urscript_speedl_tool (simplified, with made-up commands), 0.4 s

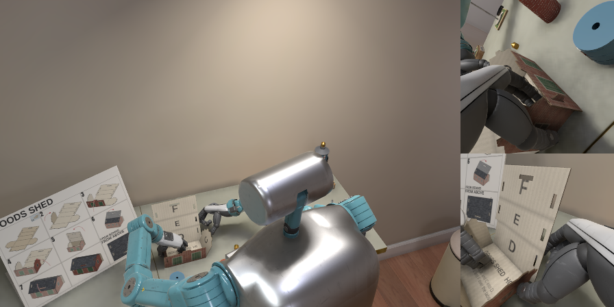R -72 1381 1219, -47 71 -52, -74 0 67, 28, tips 15 17 124, 15 76 126, 6 43 74. L -181 1404 1131, -11 97 21, -97 -6 -24, 48, tips 15 -16 125, 21 -79 125, 4 -78 125. Base. Camera 2300, 2 64 77, 100 -2 0

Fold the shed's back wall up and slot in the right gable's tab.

right: speedl(in_tool([0.022, 0.000, 0.009, -0.23, 0.01, 0.22]), a=5)
right: rq_move(182)
right: set_thumb([0.000, 0.000, 0.000])
right: set_index([0.000, 0.000, 0.000])
right: set_middle([0.000, 0.000, 0.000])
left: speedl(in_tool([0.000, 0.000, 0.000, 0.00, 0.00, 0.00]), a=5)
left: rq_move(169)
left: set_thumb([0.000, -0.003, -0.002])
left: set_index([0.003, 0.003, -0.002])
left: set_middle([0.000, 0.000, 0.000])
set_base([0.000, 0.000, 0.000])
